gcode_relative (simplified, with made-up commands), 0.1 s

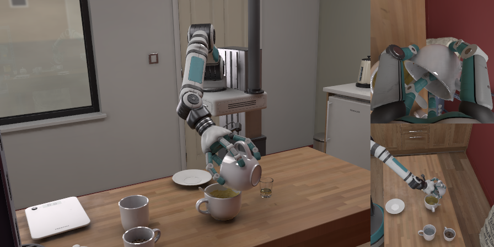R 370 742 1064, -26 71 -65, 78 55 29, 112, tips 0 -57 149, 61 -18 148, 38 56 148, -40 55 148, 10 3 128. Camera 911 1623 1489, -38 -89 -26, -91 41 -5

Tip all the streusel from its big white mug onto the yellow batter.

G91 G1 X2.6 Y-3.2 Z0.4 A3.1 B1.5 C-1.0 S97.2
